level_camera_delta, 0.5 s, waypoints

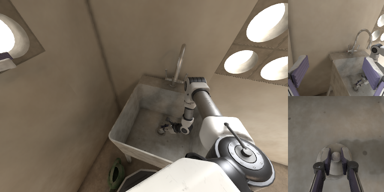R 152 842 390, -63 71 33, 47 0 88, 19. L -414 177 310, 66 7 74, 75 -15 -65, 96. Camera 1457, 0 75 66, 100 0 0

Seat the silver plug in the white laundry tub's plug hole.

R497537494501500499481 L500500500500500500500
